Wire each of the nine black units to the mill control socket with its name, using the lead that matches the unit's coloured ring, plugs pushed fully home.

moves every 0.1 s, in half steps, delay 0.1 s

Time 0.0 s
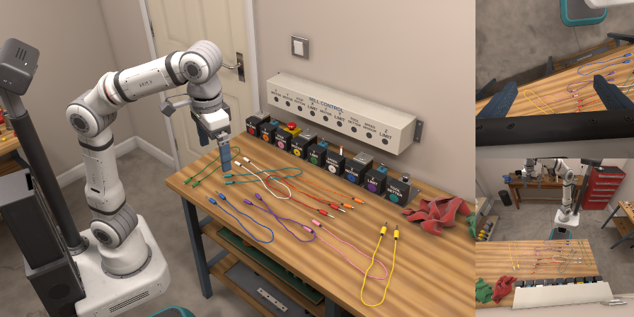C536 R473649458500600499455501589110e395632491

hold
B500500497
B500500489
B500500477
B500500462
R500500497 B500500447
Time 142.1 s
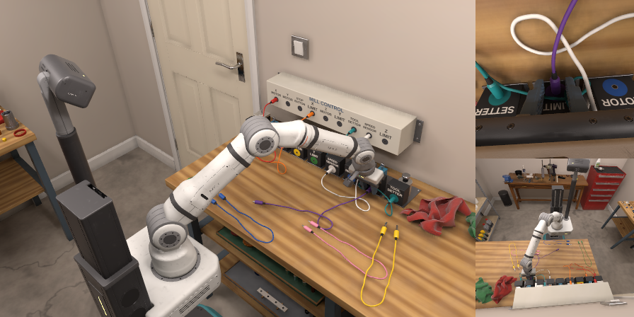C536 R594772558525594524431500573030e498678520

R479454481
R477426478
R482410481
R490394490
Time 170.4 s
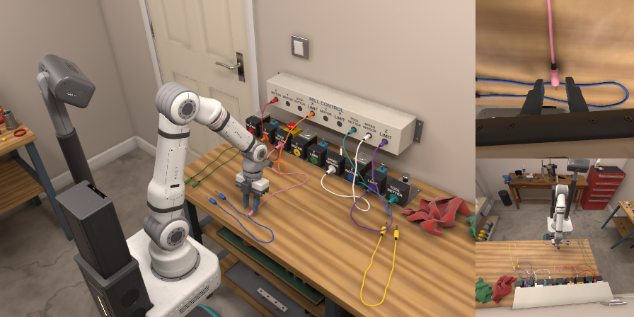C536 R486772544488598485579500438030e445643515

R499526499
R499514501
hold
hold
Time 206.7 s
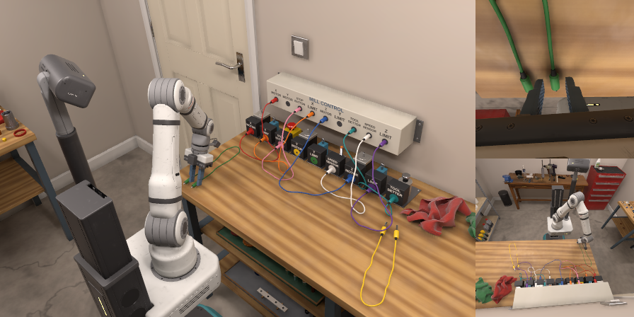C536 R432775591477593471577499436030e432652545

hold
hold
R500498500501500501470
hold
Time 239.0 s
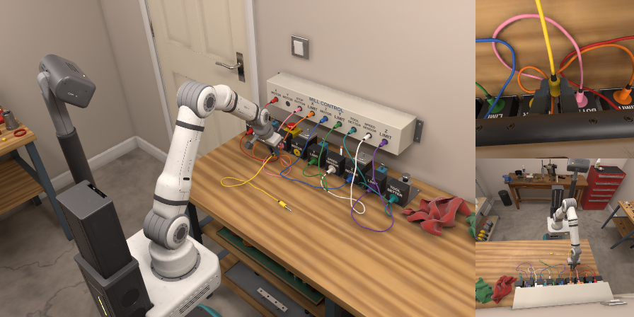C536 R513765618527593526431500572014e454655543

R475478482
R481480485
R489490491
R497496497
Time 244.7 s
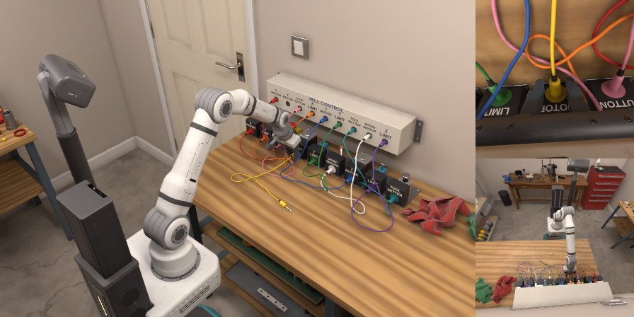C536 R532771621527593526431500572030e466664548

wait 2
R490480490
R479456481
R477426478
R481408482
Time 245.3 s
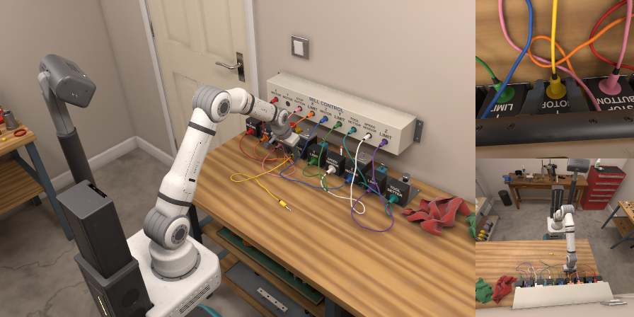C536 R530767620527593526431500572030e463661545

R490396490
R496388496
R500386497
R499388493500506500500
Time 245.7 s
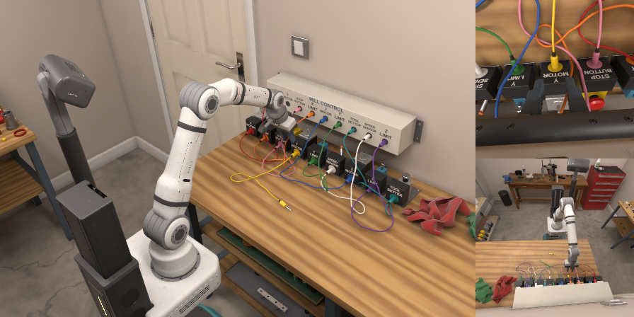C536 R528746617527593526431500572030e456654537

R497404473500524500500
R491426450500542500500
R489462433500554500500
R488492426500562500500
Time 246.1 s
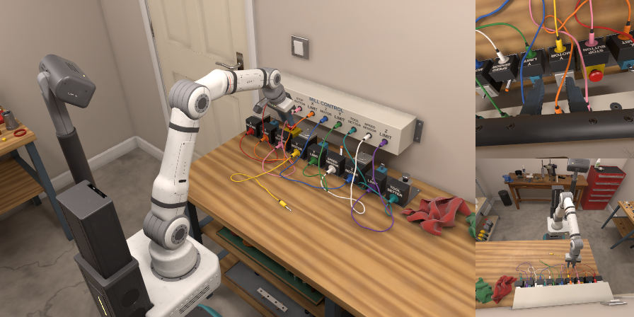C536 R527725612531593521444500583030e450648530

R487512425499564501500
R485520423499564501500
R485526423500566500500
R485530423499566499500
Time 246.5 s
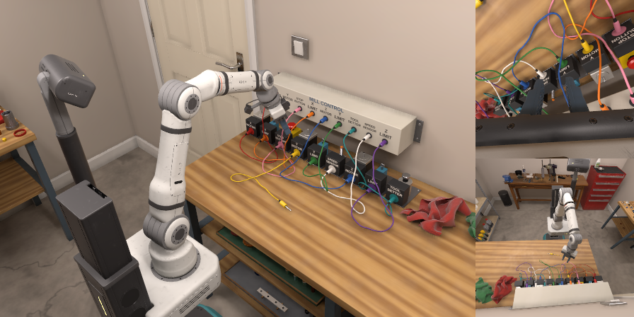C536 R524726596536593505486500599030e444645524

R485530423499564499500
R484530425500564500500
R482532423500566500500
R481534424500564500500
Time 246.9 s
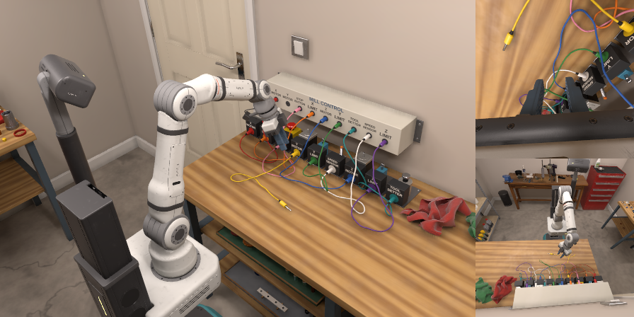C536 R521732579535593488534499594030e442644521

R481536424500564500500
R479542426500564500500
R479558432499560501500
R482576440499552501500
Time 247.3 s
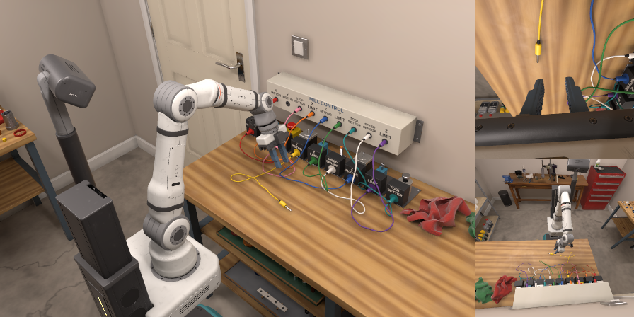C536 R516741563526593474573499568030e443643519

R491590462499534499500
R496594482499516499500
R499578496500506500500
R500552500
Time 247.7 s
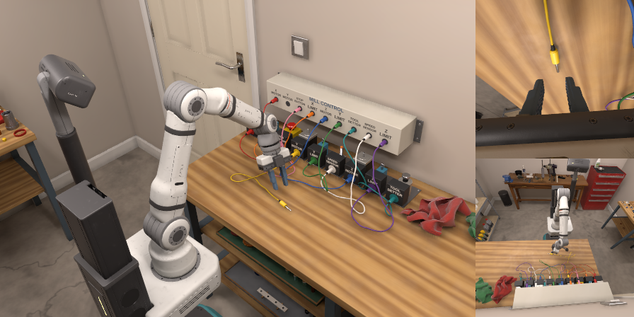C536 R514759554518593467589499546030e450646523

R499526501
R499508501
hold
hold
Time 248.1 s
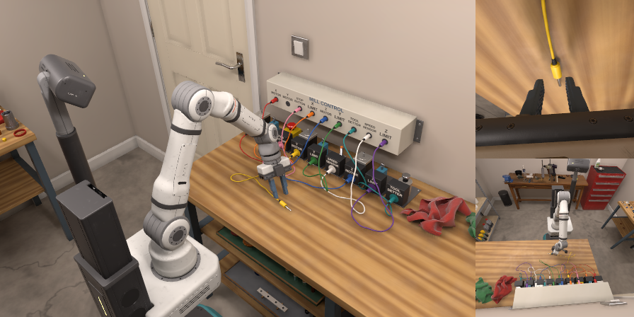C536 R514766554517593467589500545030e453648527

hold
R503512497500492500500
R506526495500486500500
R507534496500486500500
R506536497500490500500
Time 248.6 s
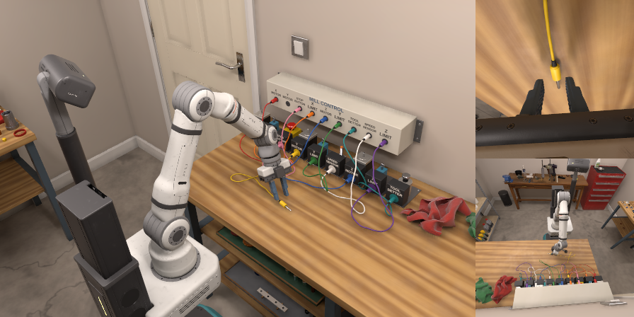C536 R514769553519593468587499550030e454649527

R501530499
R499524499
R500514500
hold
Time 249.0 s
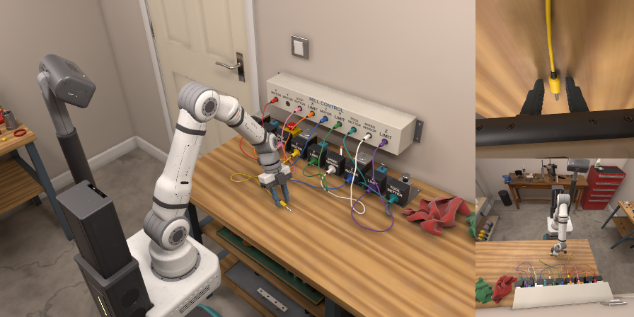C536 R515775553520593469584500554030e457651530

hold
R499498499500500500470
hold
R500500500
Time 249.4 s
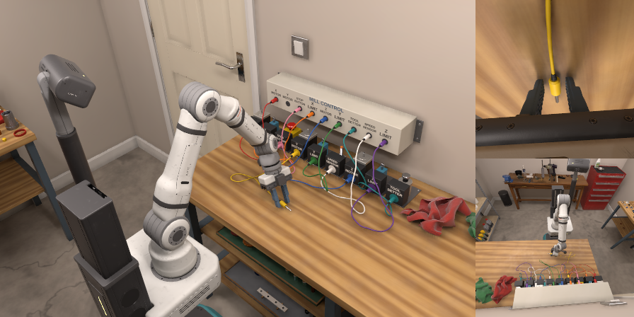C536 R515776553520593469584500554030e458651530

hold
hold
hold
hold
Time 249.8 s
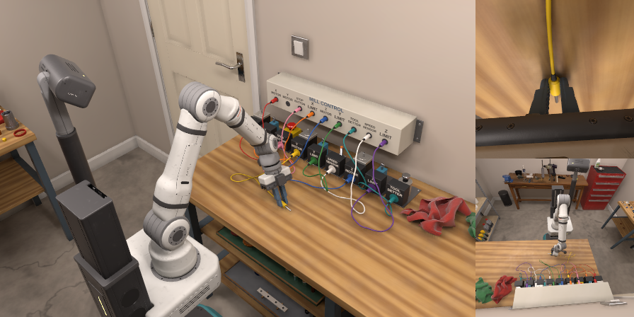C536 R515776553520593469584500554014e458651530

hold
R500476500
R500452500
R499426499
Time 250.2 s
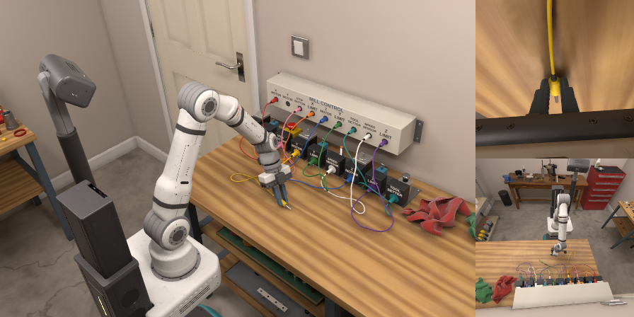C536 R515773553520593469584500554014e457650529

R500412500
R500400503500498500500
R500400511500494500500
R502410537500480500500
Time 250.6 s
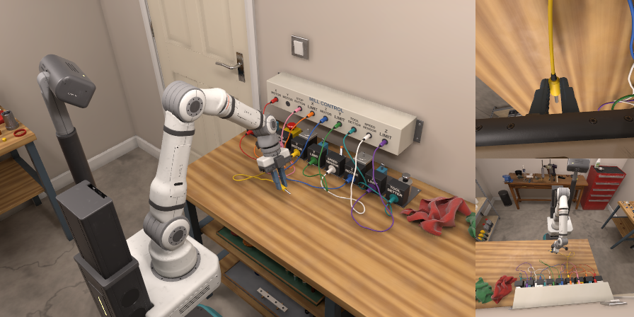C536 R515754554521593469584499555014e448645521

R502424564499464501500
R503440585499450501500
R504452595500444500500
R504460601501442499500
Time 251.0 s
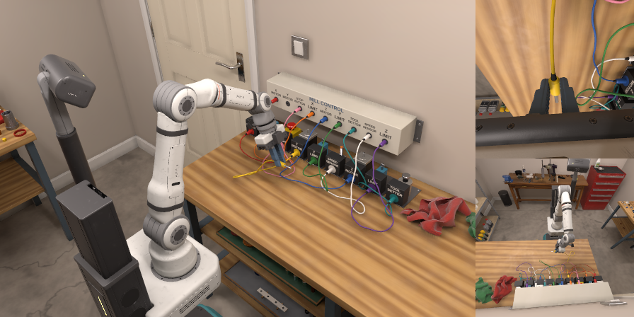C536 R516738568529593476564500576014e442643519

R503462602501442499500
R503464602500442500500
R503468605500440500500
R503472605501440499500
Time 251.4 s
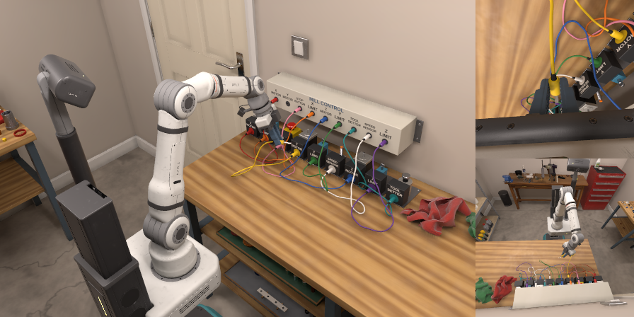C536 R516730590537593490526500596014e442644524

R501476603501440499500
R499480603501440499500
R499484603500440500500
R499486603500440500500
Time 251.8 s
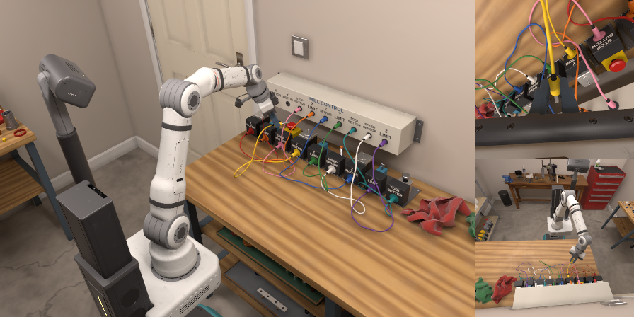C536 R516725612538592507482500598014e444647531

R500488605501442499500
R499492603503442500500
R499498598503444500500
R506520574501460499500
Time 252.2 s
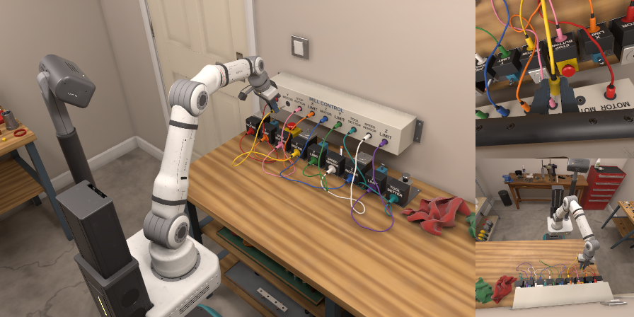C536 R516723635532592522443500582014e449653541

R514540550501478499500
R519540532
R522526523500498500500
R512510513
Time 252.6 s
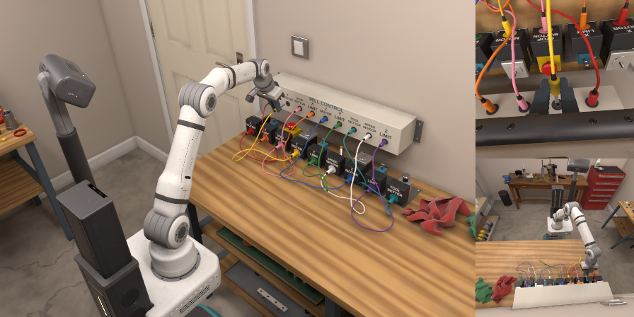C536 R519730645529592527431500573014e454660550

R504504504
hold
hold
hold
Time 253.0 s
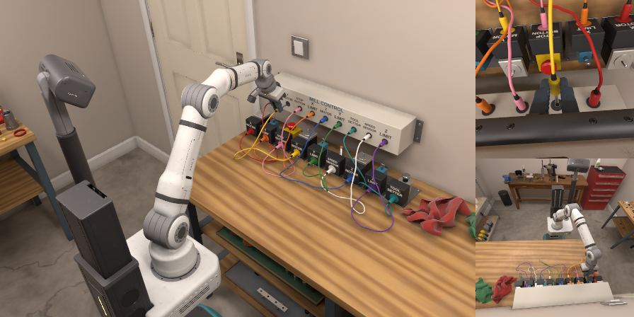C536 R520731646529592527431500572014e455662552

R504498504500498503500
R508498509498498504500
R512500510
R510500510
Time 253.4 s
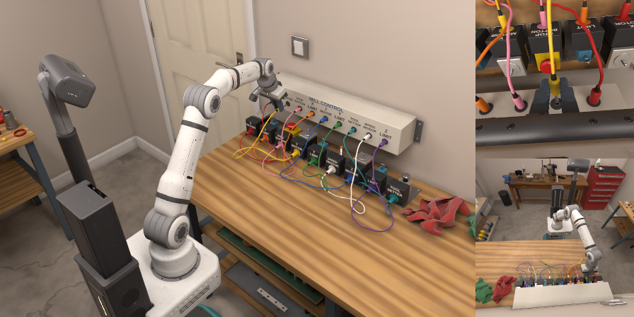C536 R522731647527593527430499572014e456663553

R508498509
R508500509
hold
R501500501
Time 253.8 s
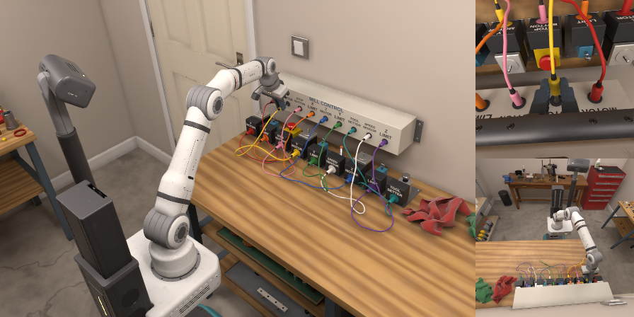C536 R523731649527593527430499572014e458666555

hold
hold
R508500509
R517500515
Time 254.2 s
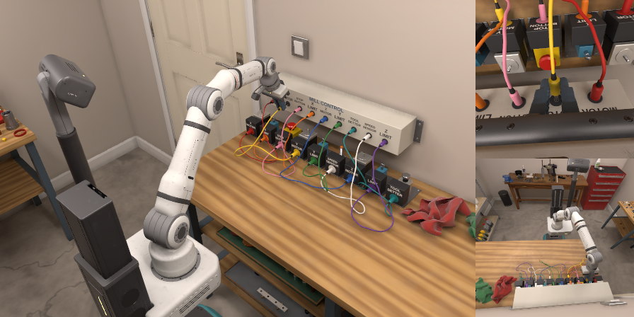C536 R524731649527593527430499572014e458666555

R521500519
R522500520
R525500523
R529500528
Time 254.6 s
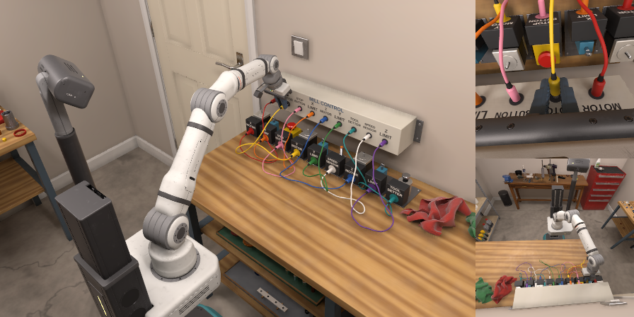C536 R526731652525593525431500572014e461670559

R522502520
hold
hold
R510502510
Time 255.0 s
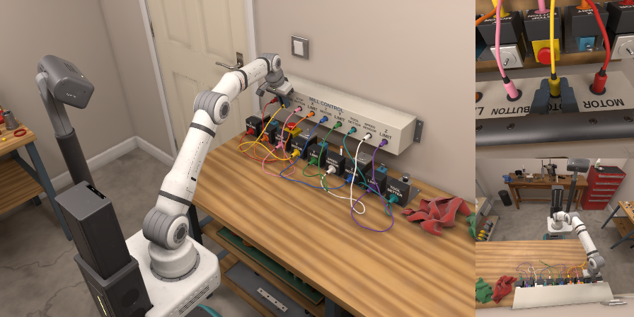C536 R527731653525594524431500572014e463674561

R505500506
R501500501
R497500497
hold
